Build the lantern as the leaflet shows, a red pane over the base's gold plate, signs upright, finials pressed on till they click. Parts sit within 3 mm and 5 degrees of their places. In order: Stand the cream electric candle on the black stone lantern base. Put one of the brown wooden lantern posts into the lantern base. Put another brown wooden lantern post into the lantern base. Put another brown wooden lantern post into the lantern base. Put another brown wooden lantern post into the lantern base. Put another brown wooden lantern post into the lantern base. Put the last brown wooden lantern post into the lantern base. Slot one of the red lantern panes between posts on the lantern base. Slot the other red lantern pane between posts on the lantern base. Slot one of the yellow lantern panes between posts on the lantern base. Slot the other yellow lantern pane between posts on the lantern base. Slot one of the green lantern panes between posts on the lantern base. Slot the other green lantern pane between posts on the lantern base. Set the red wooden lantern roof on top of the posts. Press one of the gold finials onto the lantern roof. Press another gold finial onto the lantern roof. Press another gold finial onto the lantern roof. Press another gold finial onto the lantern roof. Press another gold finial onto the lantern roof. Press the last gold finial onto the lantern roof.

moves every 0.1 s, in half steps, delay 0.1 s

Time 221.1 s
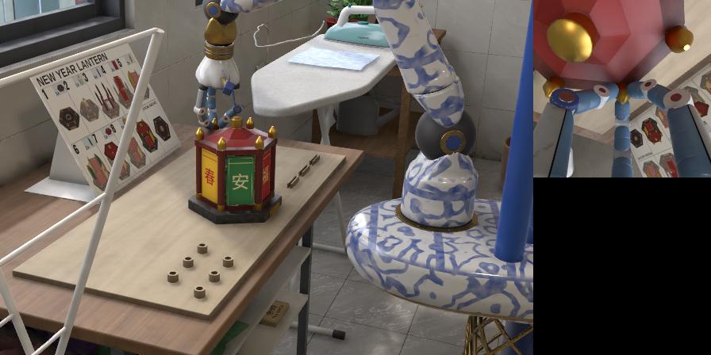C521 R474620648494599516403491521013t500486645i513508646m488507646e548534605

R499500502500498500500t500499500i501500500m499500500
Rt500498500i501500500m499501500
Rt500498500i502501500m499501500
Rt500494500i505503500m494504500
Rt500493501i506503500
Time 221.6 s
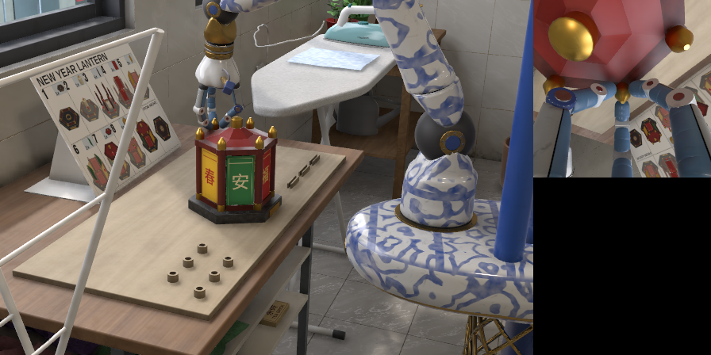C521 R474620648494599516403491521018t500483645i516509646m486508646e548534605

R500490500t500496501i503502501
R502472499t500498501
R517456492
R541446480m499500500
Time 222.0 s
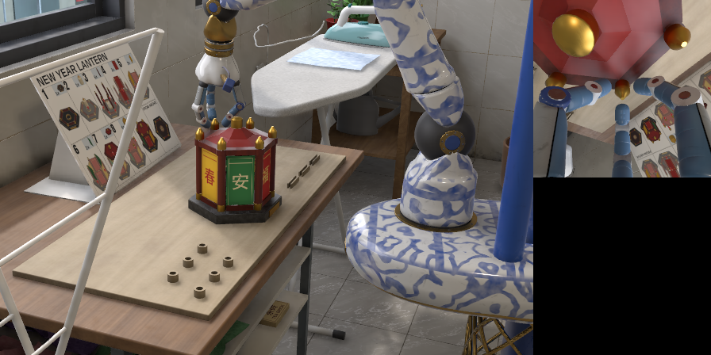C521 R475617648494599516403491521029t500477646i520512647m481511646e551532605

R562444469
R574448462
R582454458
R587458455
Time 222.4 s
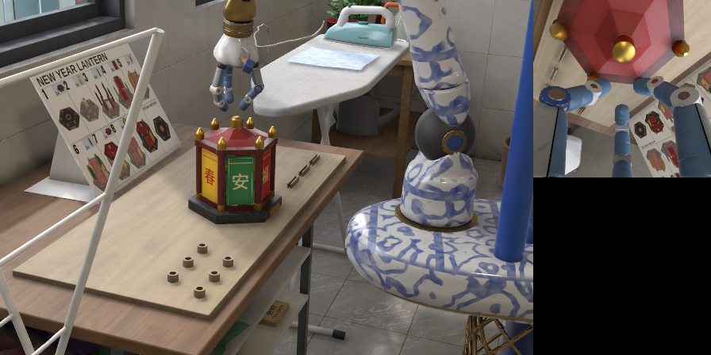C521 R485607642494599516403490521030t500477647i520512647m480511646e564528604

R586462457
R587464455
R589466455e601504525
R589468455e598510528
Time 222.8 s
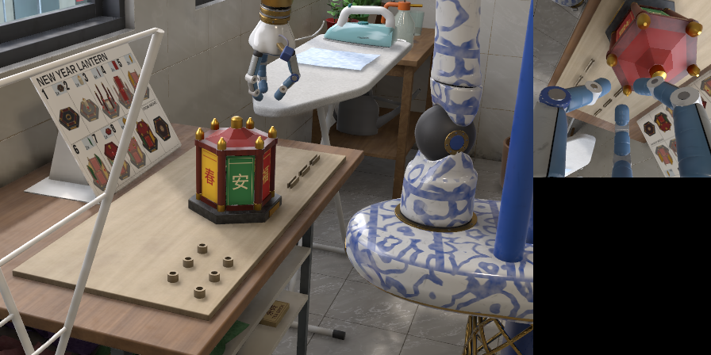C521 R503599633493599515403490521030t500477647i519512647m480511646e587525607

R586472457e590516526
R579478459
R565488468501500496500
R541500480
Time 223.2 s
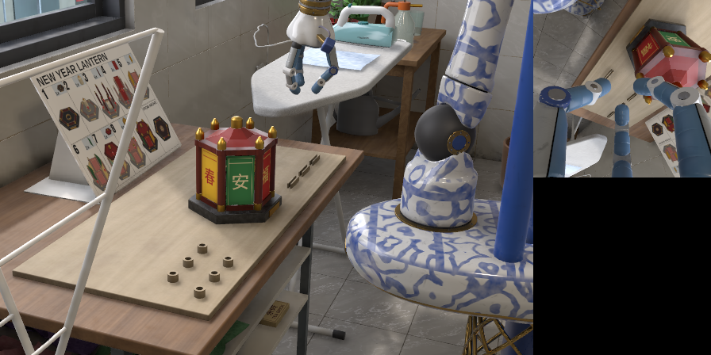C521 R523593623493599515403490520030t500477647i519512647m480511646e610529613

R520506489
hold
hold
hold
